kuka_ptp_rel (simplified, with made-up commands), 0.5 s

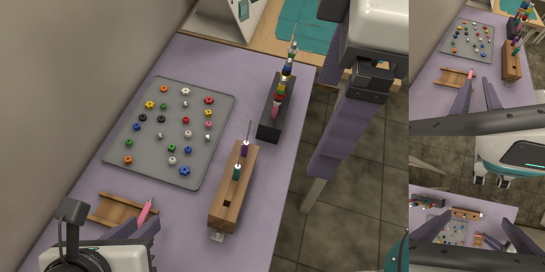R joints 122 38 -74 116 -50 107 -91, 287 -133 313, 0 0 -100, 0 100 0, 128. L joints 78 28 -87 85 -68 53 -27, 498 -49 68, -4 -70 -71, -94 -21 26, 28. Torso joints 304. Base. Camera 355 151 605, 14 -59 -79, -96 -27 3

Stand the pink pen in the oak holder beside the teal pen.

L: PTP_REL {A1 -2.37, A2 -0.23, A3 3.27, A4 -4.98, A5 0.28, A6 3.32, A7 -22.68}
